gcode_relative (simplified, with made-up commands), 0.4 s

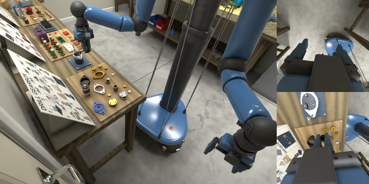R 375 -448 949, 1 1 -100, -98 18 0, 14. L 477 404 924, 0 0 -100, 0 -100 0, 94. Base. Camera 832 242 1484, -56 -36 -75, -61 79 7

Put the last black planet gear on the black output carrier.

T1 G91 G1 X3.4 Y-94.7 Z15.3 A0.0 B0.3 C-0.5 S5.9
